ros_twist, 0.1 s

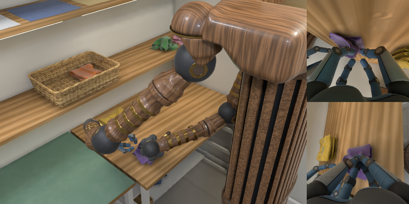R 471 54 87, 51 -57 -64, -38 52 -76, 5, tips 0 -4 181, 8 6 182, -3 21 174, -5 7 181. L 589 113 81, -25 -67 -70, 69 38 -62, 30, tips 0 25 179, 25 0 179, 0 -25 179, -25 0 179. Base. Camera -402 918 1196, 59 -59 -55, -72 -69 -3

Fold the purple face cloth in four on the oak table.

right_twist: {linear: {x: 0.000, y: 0.000, z: 0.000}, angular: {x: 0.00, y: 0.00, z: 0.00}}
right_gripper: {position: 0.000}
right_thumb: {thumb_x: 0.000, thumb_y: 0.000, thumb_z: 0.000}
right_index: {index_x: 0.000, index_y: 0.000, index_z: 0.000}
right_middle: {middle_x: 0.000, middle_y: 0.000, middle_z: 0.000}
right_ring: {ring_x: 0.000, ring_y: 0.000, ring_z: 0.000}
left_twist: {linear: {x: 0.000, y: 0.041, z: 0.048}, angular: {x: 0.00, y: 0.00, z: 0.00}}
left_gripper: {position: 0.030}
left_thumb: {thumb_x: 0.000, thumb_y: 0.000, thumb_z: 0.000}
left_index: {index_x: 0.000, index_y: 0.000, index_z: 0.000}
left_middle: {middle_x: 0.000, middle_y: 0.000, middle_z: 0.000}
left_ring: {ring_x: 0.000, ring_y: 0.000, ring_z: 0.000}
cmd_vel: {linear: {x: 0.000, y: 0.000}, angular: {z: 0.00}}
